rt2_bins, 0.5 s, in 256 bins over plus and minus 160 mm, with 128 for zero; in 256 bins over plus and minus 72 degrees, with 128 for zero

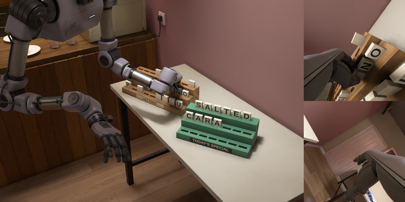R 422 -327 214, 38 -48 -79, 86 -13 49, 96, tips 15 -12 123, 26 105 124, 5 106 125, -16 106 122, -40 102 103. L 283 394 101, -46 28 -84, -19 -96 -22, 17, tips 15 -31 125, 22 -62 125, 5 -62 125, -11 -40 66, -27 -38 59. Base. Camera 975 -1012 965, -43 74 -52, 87 48 -4

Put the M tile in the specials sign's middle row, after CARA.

0 128 128 128 128 128 128 0 128 128 128 128 128 128 128 128 128 128 128 128 128 128 128 128 128 127 128 128 128 239 128 122 127 128 132 128 128 133 128 128 128 128 128 128 128 128 128 128
